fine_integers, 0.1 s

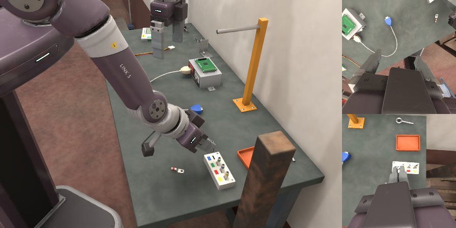R 544 166 90, 42 51 -75, 84 -54 11, 7. L 360 304 254, 0 0 -100, 0 -100 0, 94. Camera 703 -313 606, -37 67 -64, 88 48 0
54443,16649,9010,-23689,-13563,-9668,701,35961,30413,25409,31400,-2,-30,9400

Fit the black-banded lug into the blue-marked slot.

54415,17739,8017,-24825,-11050,-9155,2,35954,30426,25403,31410,-1,-14,9400
